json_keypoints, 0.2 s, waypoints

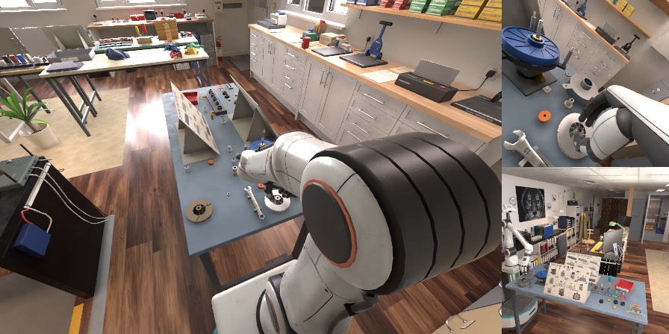R 424 -158 46, 0 -1 -100, 19 -98 1, 32, tips 21 40 176, 34 93 178, 9 93 178, -14 57 94, -30 55 84. Base. Head -22 45. Camera 16 126 689, 66 -27 -71, -37 -93 0
{"arm": {"points": [423.4, -157.6, 165.5, 418.5, -132.6, 45.4, 428.6, -183.9, 45.7], "thumb": [21.4, 39.6, 176.2], "index": [33.6, 93.2, 177.9], "middle": [9.1, 93.4, 177.7], "ring": [-14.1, 57.0, 93.9], "little": [-30.2, 55.2, 84.4]}, "base": [0.0, 0.0, 0.000], "head": [-0.384, 0.782]}

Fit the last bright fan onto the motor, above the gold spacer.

{"arm": {"points": [423.5, -157.9, 151.5, 418.5, -133.2, 31.3, 428.5, -183.8, 31.6], "thumb": [21.6, 39.5, 176.2], "index": [33.6, 93.3, 177.8], "middle": [9.1, 93.5, 177.6], "ring": [-14.2, 57.2, 93.6], "little": [-29.8, 55.1, 84.4]}}
